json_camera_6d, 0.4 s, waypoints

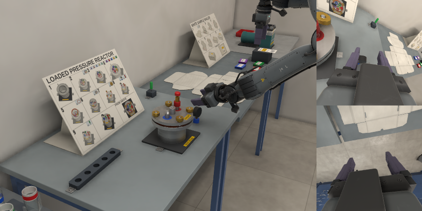R 477 -310 1617, -1 90 43, 47 -38 80, 94. L 166 -33 1400, -52 7 85, 64 -63 45, 55. Base. Camera 1510, 1 -90 -43
{"right": {"position": [0.477, -0.310, 1.617], "rotation": [-0.885, -0.208, 0.417, 0.466, -0.376, 0.801], "gripper": 0.094}, "left": {"position": [0.166, -0.033, 1.400], "rotation": [-0.565, -0.776, -0.282, 0.637, -0.627, 0.448], "gripper": 0.055}, "base": [0.000, 0.000, 0.000]}

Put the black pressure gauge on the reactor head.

{"right": {"position": [0.476, -0.310, 1.617], "rotation": [-0.885, -0.209, 0.417, 0.466, -0.376, 0.801], "gripper": 0.094}, "left": {"position": [0.163, -0.032, 1.406], "rotation": [-0.275, -0.895, 0.351, 0.882, -0.089, 0.464], "gripper": 0.031}, "base": [0.000, 0.000, 0.000]}
